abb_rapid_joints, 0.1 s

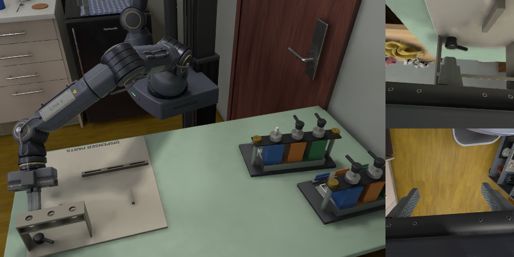R joints 20 -22 18 115 -13 85 -2, 252 -279 303, 0 0 -100, 0 100 0, 110. L joints 33 57 26 69 -108 65 110, 617 546 69, 22 76 -61, -96 28 0, 0. Torso joints 533. Base. Camera 510 1196 775, -37 -69 -62, -88 47 1
T_ROB_R: MoveAbsJ [20.3,-22.4,18.1,115.1,-13.2,85.2,-2.4], vmax, fine, tool0;
T_ROB_R: g_MoveTo 110.0;
T_ROB_L: MoveAbsJ [33.1,57.2,26.1,68.7,-107.8,65.3,109.9], vmax, fine, tool0;
T_ROB_L: g_MoveTo 0.0;
Set_torso [533.1];
Set_base [0.0,0.0,0.0];

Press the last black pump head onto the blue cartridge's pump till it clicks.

T_ROB_L: MoveAbsJ [34.0,58.9,25.5,65.6,-107.9,63.4,108.5], vmax, fine, tool0;
T_ROB_L: g_MoveTo 0.2;
